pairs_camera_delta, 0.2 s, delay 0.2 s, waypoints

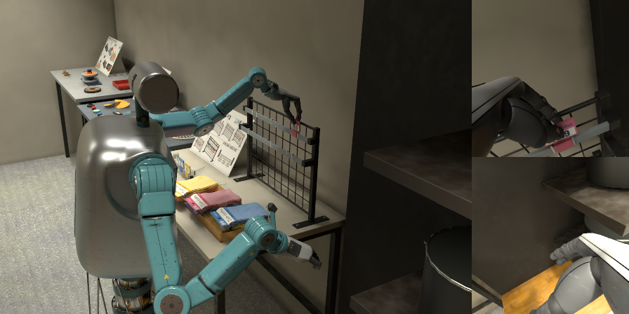R 176 282 1471, 5 35 94, 93 33 -18, 96, tips 15 -12 123, 21 106 124, 4 106 125. L 229 -140 1964, 27 96 6, -83 27 -49, 0, tips 15 -39 125, 22 -53 126, 4 -55 125. Base. Camera 1005, 0 -93 -37

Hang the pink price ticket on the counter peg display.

R: position x=+0 y=+0 z=+0 | L: position x=+0 y=+3 z=+1 rotation rx=+0.0 ry=+0.0 rz=+0.0 grip=+4 thumb thumb_x=+0 thumb_y=+3 thumb_z=+0 index index_x=-2 index_y=-3 index_z=+0 middle middle_x=+0 middle_y=-2 middle_z=+1 | base forward=+0 left=+1 turn_left=+0.0
